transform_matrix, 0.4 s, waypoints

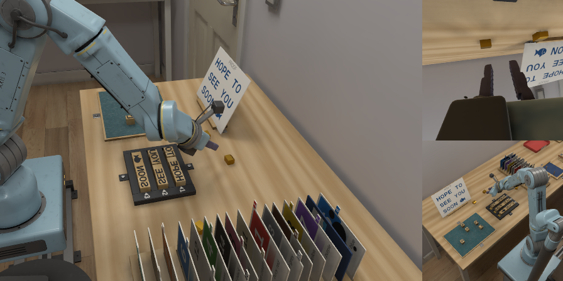R 570 -89 60, 70 28 -65, -37 93 -1, 27. Camera 302 -829 632, 27 77 -58, 95 -30 5
matrix: -0.603 -0.375 0.704 0.570 -0.252 0.927 0.278 -0.089 -0.757 -0.010 -0.653 0.060; gripper: 0.027

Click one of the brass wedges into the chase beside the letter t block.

matrix: -0.519 -0.170 0.838 0.600 -0.089 0.985 0.145 -0.094 -0.850 0.000 -0.526 0.049
